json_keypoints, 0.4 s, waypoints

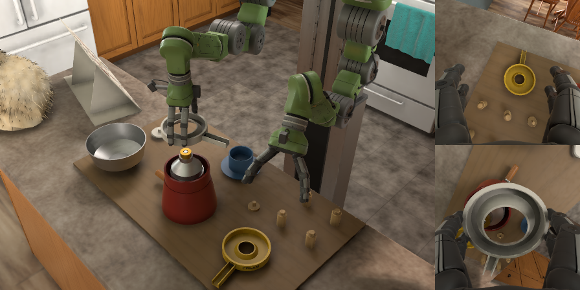R 584 -12 267, -1 0 -100, -80 -60 1, 122, tips 19 -72 146, 18 65 148, -18 66 148, -18 -72 146. L 572 320 246, 61 21 -77, 34 -94 0, 126, tips 18 74 147, 18 -75 146, -18 -75 146, -18 74 146. Base. Camera 1249 840 1057, -53 -57 -63, -72 69 -1
{"right": {"points": [585.7, -11.5, 386.7, 641.1, 30.1, 265.8, 527.4, -54.4, 267.6], "thumb": [18.8, -72.4, 146.2], "index": [18.4, 65.2, 148.0], "middle": [-18.4, 66.5, 147.9], "ring": [-18.4, -72.1, 145.9]}, "left": {"points": [499.8, 294.5, 337.6, 596.9, 251.4, 245.8, 548.0, 389.0, 245.5], "thumb": [18.5, 74.2, 146.8], "index": [18.4, -74.5, 146.3], "middle": [-18.4, -74.5, 146.2], "ring": [-18.4, 73.8, 146.3]}, "base": [0.0, 0.0, 0.000]}

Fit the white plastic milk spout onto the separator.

{"right": {"points": [615.9, 33.1, 344.3, 675.4, 54.8, 224.3, 556.6, 10.8, 224.3], "thumb": [18.7, -67.9, 147.7], "index": [18.4, 48.6, 151.1], "middle": [-18.4, 51.4, 151.0], "ring": [-18.4, -48.6, 150.9]}, "left": {"points": [500.5, 295.7, 338.3, 596.7, 252.0, 245.7, 548.7, 390.0, 245.9], "thumb": [18.5, 73.2, 147.0], "index": [18.4, -74.4, 146.4], "middle": [-18.4, -74.4, 146.2], "ring": [-18.4, 73.6, 146.4]}, "base": [-0.5, -0.4, 0.000]}
